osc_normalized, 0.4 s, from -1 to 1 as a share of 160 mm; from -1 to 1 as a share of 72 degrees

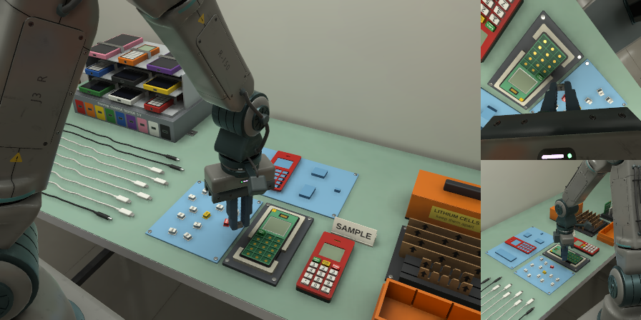R 427 -98 54, -1 1 -100, -84 54 1, 12. Base. Camera -50 -434 588, 67 47 -57, 58 -82 0

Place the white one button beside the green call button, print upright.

[0.050, -0.169, -0.015, -0.004, -0.003, -0.539, 0.81, 0.000, 0.000, 0.000]
